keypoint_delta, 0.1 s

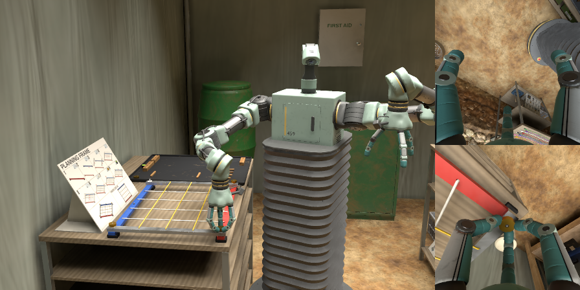R 0 688 1464, 0 100 0, 7 0 -100, 20, tips 0 -18 146, 8 16 144, -14 11 145. L 562 416 1394, 0 100 0, -86 0 51, 142, tips 0 82 147, 71 -41 147, -71 -41 147. Base. Camera 743, 0 26 97, 100 2 0

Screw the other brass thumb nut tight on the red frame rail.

R500499500501501496499501506t501526485i475481480m525472476 L500500500500500500500500500 B500500500
